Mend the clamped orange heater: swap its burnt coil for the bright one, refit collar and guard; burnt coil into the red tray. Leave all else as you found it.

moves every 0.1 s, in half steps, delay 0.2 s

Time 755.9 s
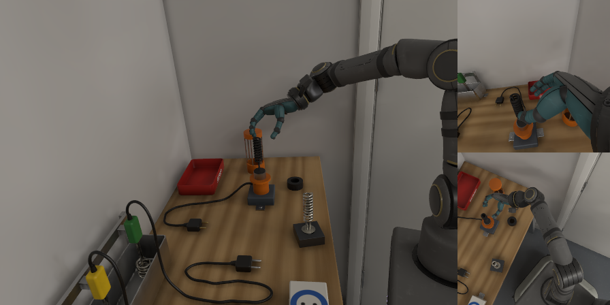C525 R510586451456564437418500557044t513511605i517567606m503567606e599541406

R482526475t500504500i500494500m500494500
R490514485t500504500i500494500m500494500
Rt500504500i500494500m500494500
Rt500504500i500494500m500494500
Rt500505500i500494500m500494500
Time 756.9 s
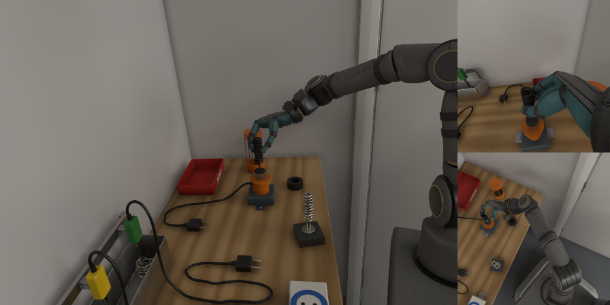C525 R506591446456564437418500557018t513521605i517551606m503551606e598541405

Rt501517495i500491496m501495497
Rt501518494i500490496
Rt501518494i499488496m500493497
R500494500
R500482500t501517495
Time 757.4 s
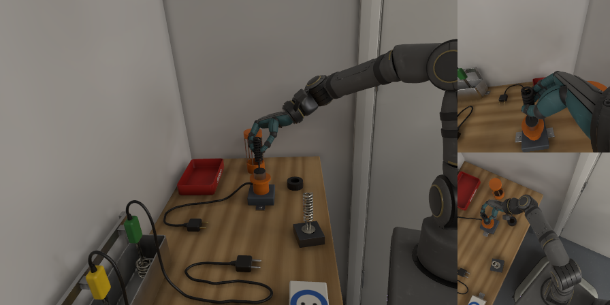C525 R506591446456564437418500557016t513523604i518551605m504551606e598541405

R500466500
R499450502
R486450507508496492500
R462460517526490480500e496510538
R437478529546484469500
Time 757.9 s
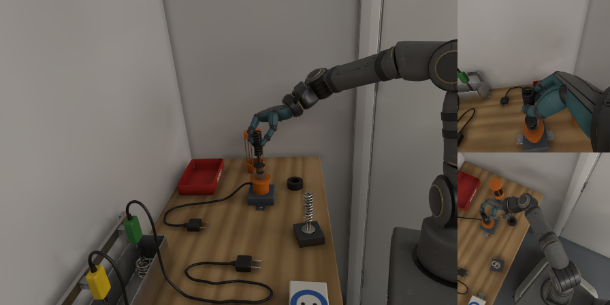C525 R506584446457565438418500557016t513522604i518550606m503551606e598540403

R417496540563480465500
R405512545572478463500
R401522546578478463500
R399528544582478464500
R402530540583476466500
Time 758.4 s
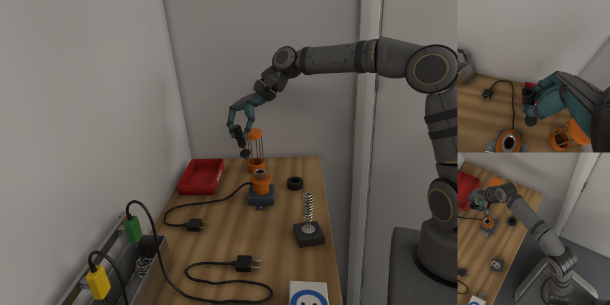C525 R491584454484593467410500544016t513522604i518550606m503551606e588547418

R405532539585476469500
R407534540584476471500
R407538540586476473500
R409544540587476477500
R421560533577478483500
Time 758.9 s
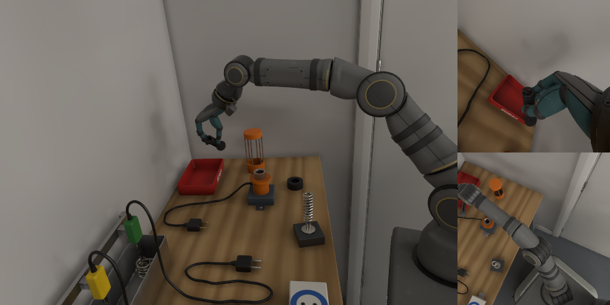C525 R472591465507597524404500528016t513522604i518550606m503551606e565559419

R442578524557482488500
R465586514535488493500
R485576509
R497554503
R501528502
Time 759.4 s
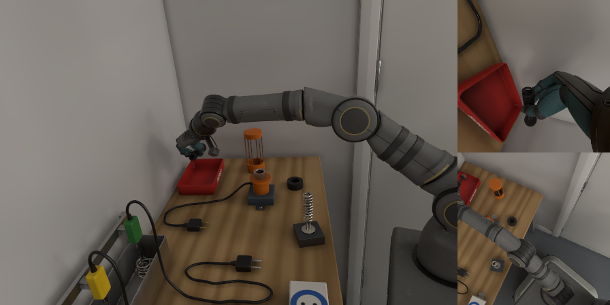C525 R460605471510580560401500517016t513522604i518550606m503551606e556566415

hold
hold
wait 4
R501498502502500501500
hold
Rt502518495
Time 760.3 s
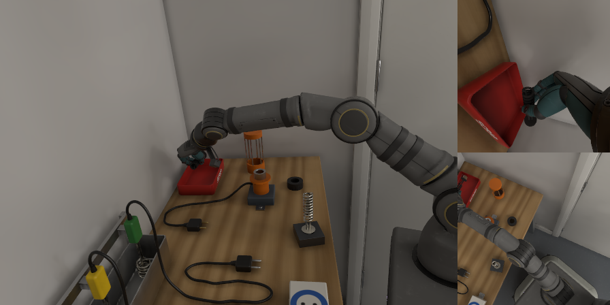C525 R460609471510579560401500517016t513522604i518550606m503551606e556566415

hold
hold
R504516501501498498500
R505534503
R505556503
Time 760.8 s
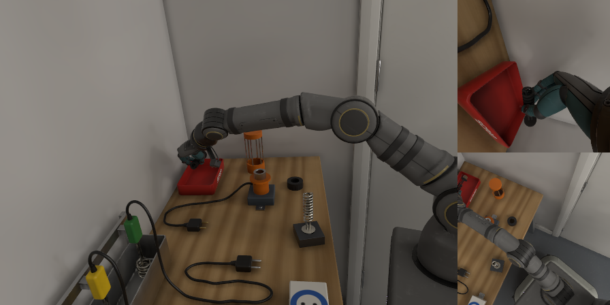C525 R460609471510579561401500517016t513522605i518550606m503550605e556566415

R503564503
R502558501
R502546501
R502526501
hold
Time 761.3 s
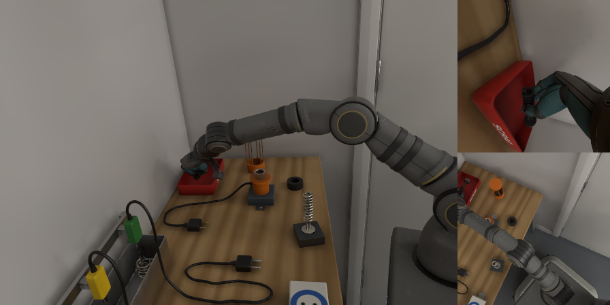C525 R461620472510578561401500516016t513522605i518550606m503550605e555567415

R500502500
hold
hold
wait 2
Re494500484
R500500500e488498474
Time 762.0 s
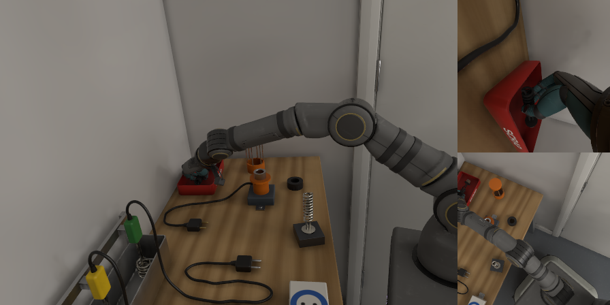C525 R461622471510578561401500516016t513522605i518550606m503550605e555567414

Re486498465
Re486500467
Rt501513497i500492497m500496498e487502470
Rt500504499i500498499m500499499
Rt500499500i500501500m500501500
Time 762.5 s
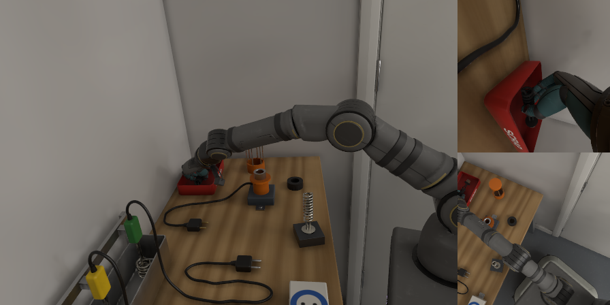C525 R461623471510579561401500516016t513522605i518550606m503550605e552567409

Rt500499500i500501500m500501500
R499496502t500498500i500502500m500502500
R499482502t500498500i500502500m500503500
R502464501t500494500i500508500m500508500
R502434501t500490500i500513500m500513500
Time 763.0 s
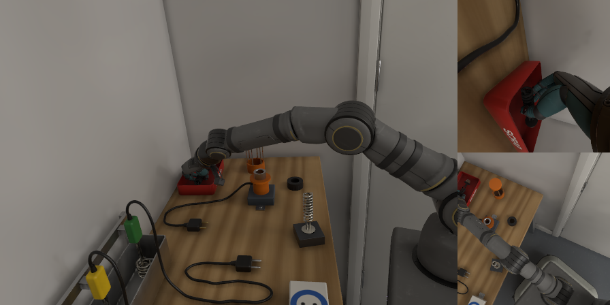C525 R461622472510578561401500516021t513519605i518553606m503553605e552567408

R502410499t500492500i500512500m500512500
R508390494496500501500t499497500
R519386482493502502500
R540396459487504503500
R562416438481506503500
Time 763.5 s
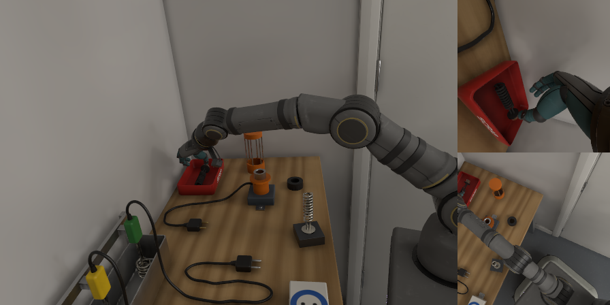C525 R462604470510580560401500516043t513511605i518567606m503567605e555563408

R582440418474506504500
R591462406470508504500
R597474399467508506500
R598480396467508506500
R600480396467508506500
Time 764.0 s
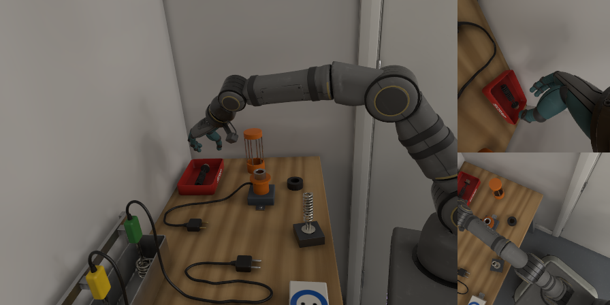C525 R478592454509589545402500521043t513512605i518567606m503567605e572547401

R599482398467510506500
R599482398467510508500
R599482398467510508500
R599482398467508508500
R599484398467508508500
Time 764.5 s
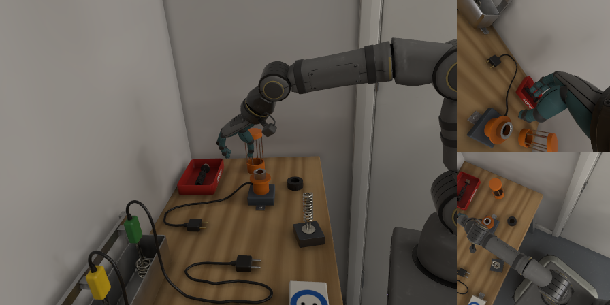C525 R498588431505597523404499527043t513512605i518567606m503567605e596539391

R599488398467508506500
R597496399471508507500
R591512406478506505500
R578526417e592530481
R558530437
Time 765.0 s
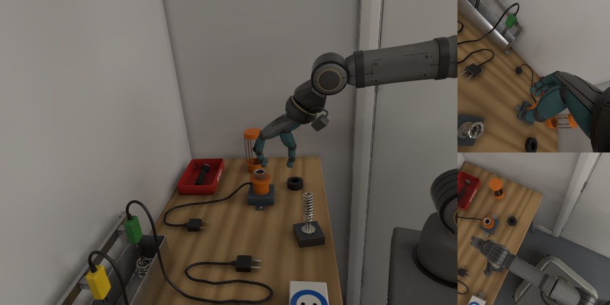C525 R518586409500600503405499532043t513512605i518567606m503567605e620542384

R540524459
R520516478
R508508492
hold
hold
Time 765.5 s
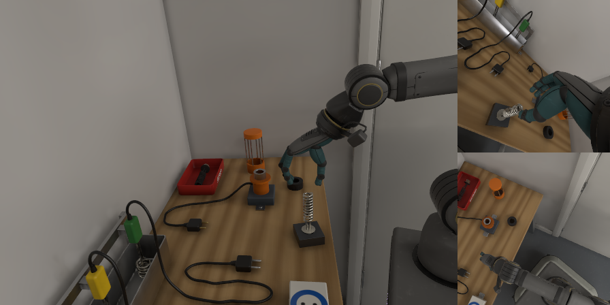C525 R527591400500600501405500533043t513512605i518567606m503567605e630546382

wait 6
R498500501
hold
hold
hold
R503522503t500506500i500496500m501496500
R505544505t500507500i500495500m501495500
R507564506498502499500t500507500i500494500m500495500e505502505
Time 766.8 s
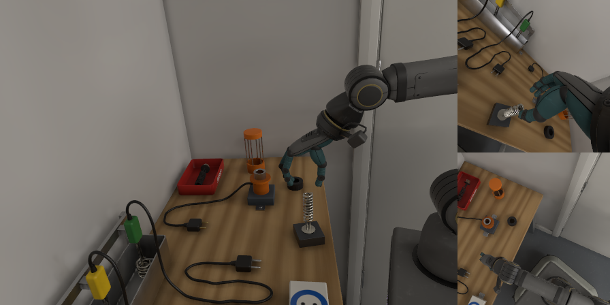C525 R527591400500600500405500533041t513513605i518566606m503566605e630546382

R503570505t500506500i500494500m500495500
R501564502t500505500i500493500m500495500
R501550502t500505500i500493500m500495500
R499530502t500505500i500493500m500495500
R499514502t500505500i500493500m500495500
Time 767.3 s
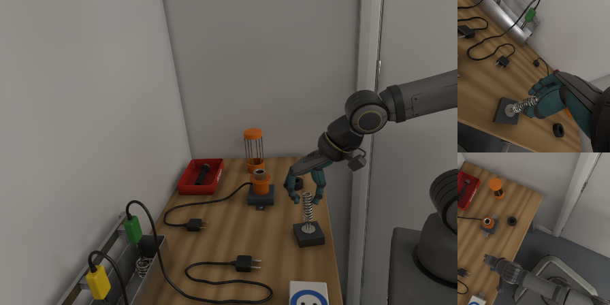C525 R528604400500600500406500533023t513522605i518556606m504558605e630545382

Rt500506500i500493500m500494500
Rt500501499i500498499m500494499
Rt500507498i499495498m500499499
Rt501513496i499493497m500499498
Rt501516495i499492497m500498498
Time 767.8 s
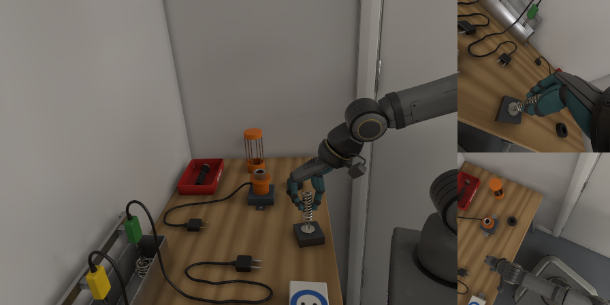C525 R528606400500600500406500533016t513524605i518550606m503553606e629545382

Rt501514496
R499492502m500496499
R499480502i500491497
R499464502
R498448501t502514496m501495498
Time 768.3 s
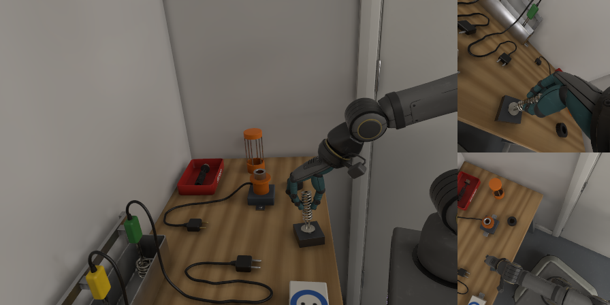C525 R528605400500600500406500533014t512526604i518550605m503554605e630545382

R497426505e505500512
R492400514i499491497
R479396542m500495498
R458412580
R440438617
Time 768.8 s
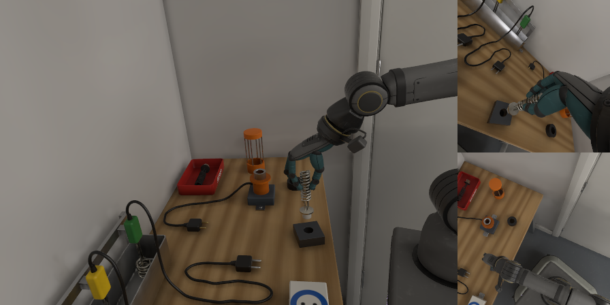C525 R527589403500600500406500533013t513526605i518550605m504554605e629545384

R431462637
R430478641
R431488635
R437496622
R445504607
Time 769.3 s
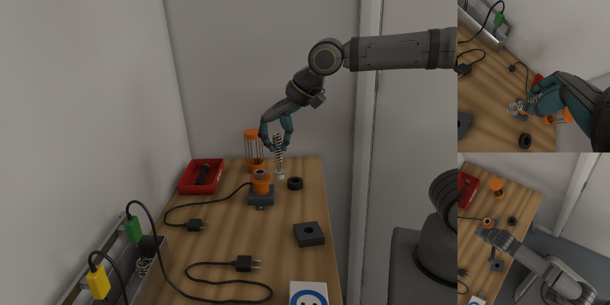C525 R514580428501600499406501533013t513526605i518550605m503554605e610539390

R457516584
R474528553
R489528526
R496520507
hold
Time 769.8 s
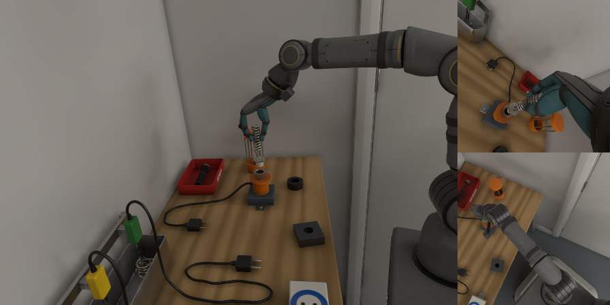C525 R505583444501600499406501533013t513526605i518550605m503554605e595540394

hold
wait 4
R502500501
R502504499
R502508499
R500512500
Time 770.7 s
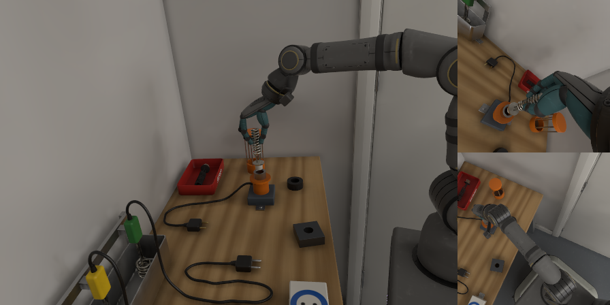C525 R505585444500600500406500533013t513526605i518550605m503554605e596539394

R500514500
R499514502
R500514500
R499514502
R499514502
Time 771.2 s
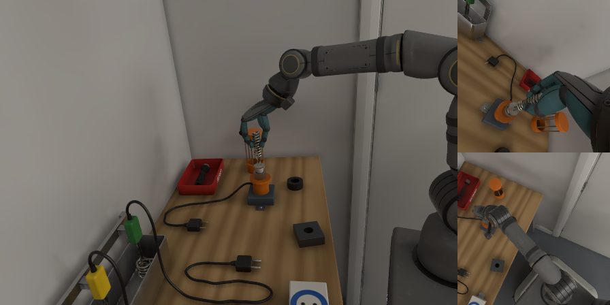C525 R506587444500600500406500533013t513526605i518550605m503554605e596539394

R499514502
R499510502
hold
hold
hold
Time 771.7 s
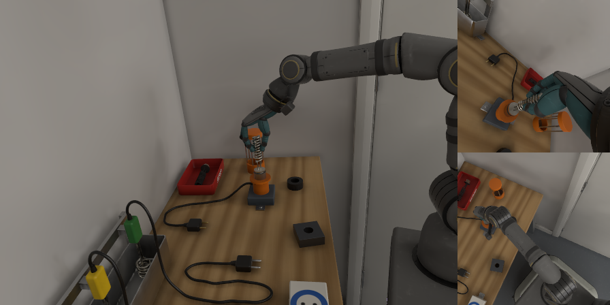C525 R506590444500600500406500533013t513526605i518550605m503554605e596539394

Rt502511497i499493498m500496499
Rt501504499i500498499m500499499
Rt500499500i500501500m500501500
R501500502t500499500i500501500m500501500
R505496514t500498500i500502500m500502500
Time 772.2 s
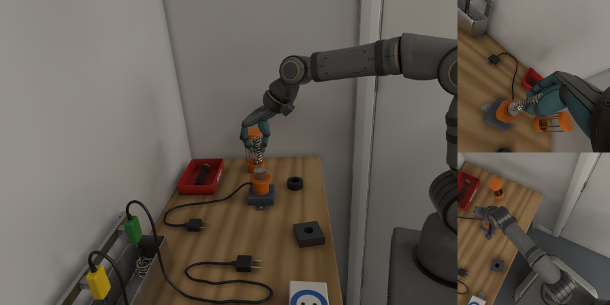C525 R506590444500600500406500533016t513525605i518551606m503555605e596539394

R511492530t500498500i500502500m500503500
R521486553498502501500t500495500i500507500m500506500
R535484571493504504500t500490500i500512500m500510500
R558498571477514510500t500485499i499517499m500514500
R581516563460524516500t500483499i499518499m500517500
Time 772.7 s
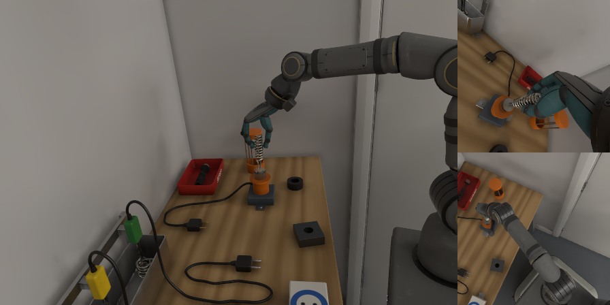C525 R509588451499600498406500534029t513519605i518559606m503562605e594540395

R597532548448534524500t500484500i500516500m500516500
R603540540444538531500i500510500m500509500
R600552535444538533500m500503500
R596564529450536534500
R569580522462526525500
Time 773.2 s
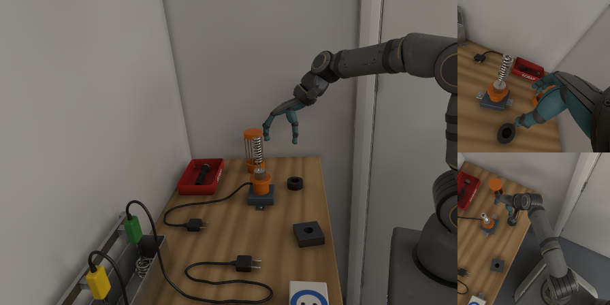C525 R527594460479592467416500554069t513499605i518580605m503581605e598539397

R542590513479516517500
R517584507490508508500
R505564503
R502538501
R500518500
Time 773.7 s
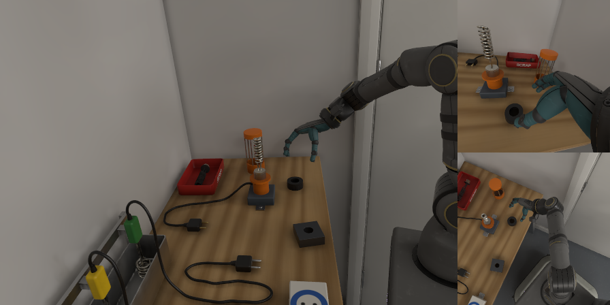C525 R536610463463582456423499564069t513498605i518580605m503580605e595540401

hold
hold
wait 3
R492516492t500504500i500495500m500495500
R484532483
R474550472t500504500i500495500m500495500
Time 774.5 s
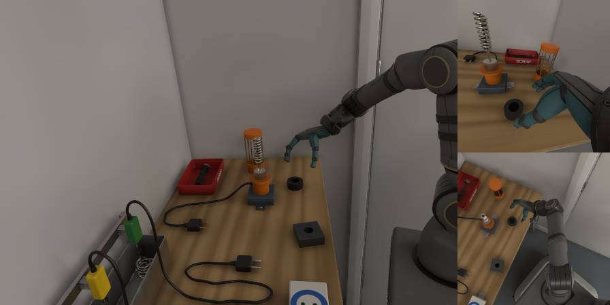C525 R536612463463582456423500564069t513499605i518580605m503580605e594541401

R473556470t500504500i500495500m500495500
R476550473501500498500i500495500m500495500
R482538481t500504500i500495500m500495500
R489522489i500495500m500495500
Rt500504500i500495500m500495500
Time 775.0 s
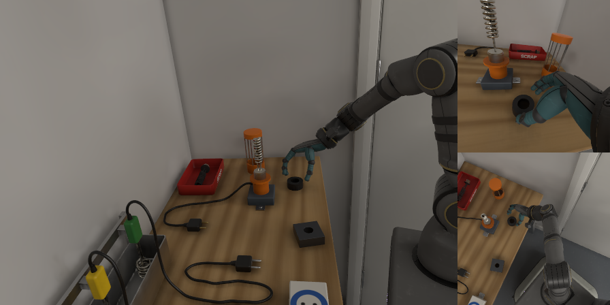C525 R531622457463582456423500564054t513505605i518571605m503572605e591541402

Ri500495500m500495500
Rt500504500i500495500m500495500
Rt500504500i500495500m500495500
Rt500504500i500495500m500494500
Rt500499500i500500499m500494500
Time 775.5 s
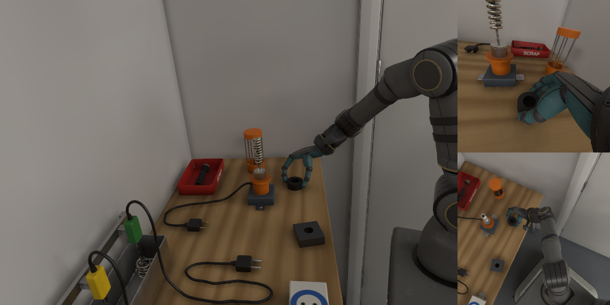C525 R530624456463582456423500564042t513509605i518564605m503564606e590541402

Rt500504499i500498499m500499499
Rt500510499i500495499m500499499
Rt501516498i500492499m500498498
Rm500496499
Rt501515498i499490499m500494499
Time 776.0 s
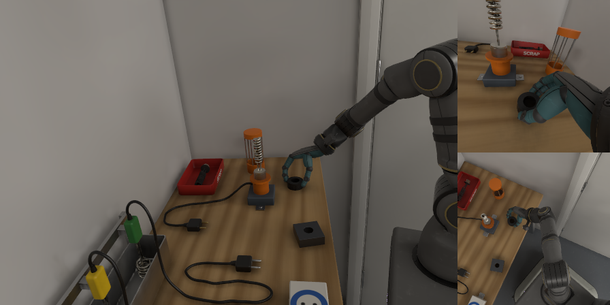C525 R530624456463582456423500564039t513511604i518562605m503562605e590541402

R500492500
R500480500
R500458500
R500432500
R499404502
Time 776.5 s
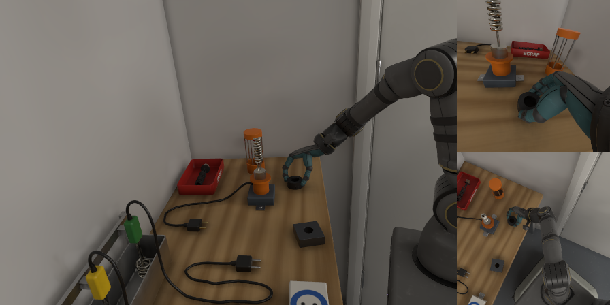C525 R530622456463582456423500564038t513511604i517561606m503562605e592541401

R499380502
R498364499500498500500
R492356498500494500500
R479362492500484500500
R459374483500468500500
